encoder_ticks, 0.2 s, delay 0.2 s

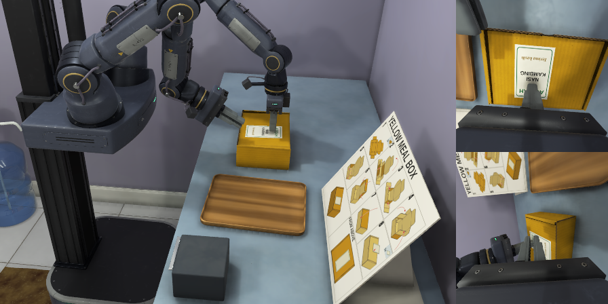R joints -8 55 12 133 28 -72 -119, 475 -84 939, 86 2 -51, -51 -1 -86, 6. L joints -33 71 -23 63 3 56 22, 574 -13 893, 0 0 -100, -2 100 0, 0. Torso joints 579. Base. Camera 576 -1299 1593, -9 84 -53, 99 12 2
1954,2672,2186,3565,2372,1225,700,6,1678,2855,1789,2766,2086,2681,2297,0,579,0,0,2048

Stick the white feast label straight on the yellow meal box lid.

2022,2513,2172,3601,2364,1397,645,8,1657,2834,1789,2843,2088,2630,2306,0,579,0,0,2048
